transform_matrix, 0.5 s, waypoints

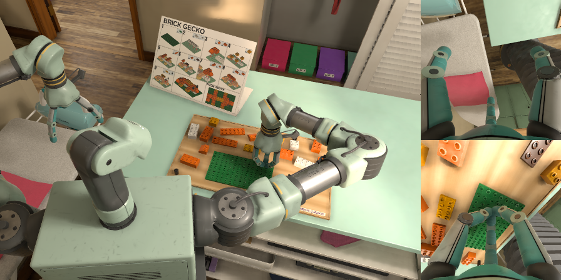R 383 -390 60, -9 -3 -100, -92 38 7, 0, tips 0 -5 147, 8 5 147, -8 5 147. L 451 218 234, 0 0 -100, 0 -100 0, 142, tips 0 82 147, 71 -41 147, -71 -41 147. Base. Camera -279 -141 970, 65 -6 -76, -7 -100 2
right matrix: -0.381 -0.920 -0.086 0.383 -0.923 0.385 -0.026 -0.390 0.057 0.069 -0.996 0.060; gripper: 0.000; thumb: 0.000 -0.005 0.147; index: 0.008 0.005 0.147; middle: -0.008 0.005 0.147
left matrix: 1.000 0.000 -0.002 0.451 0.000 -1.000 0.001 0.218 -0.002 -0.001 -1.000 0.234; gripper: 0.142; thumb: 0.000 0.082 0.147; index: 0.071 -0.041 0.147; middle: -0.071 -0.041 0.147
base: 0.000 0.000 0.000

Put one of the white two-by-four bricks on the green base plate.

right matrix: -0.532 -0.847 -0.004 0.394 -0.847 0.532 0.004 -0.531 -0.001 0.006 -1.000 0.060; gripper: 0.049; thumb: 0.000 -0.032 0.147; index: 0.032 0.018 0.147; middle: -0.032 0.018 0.147
left matrix: 1.000 0.000 -0.001 0.450 0.000 -1.000 0.001 0.217 -0.001 -0.001 -1.000 0.235
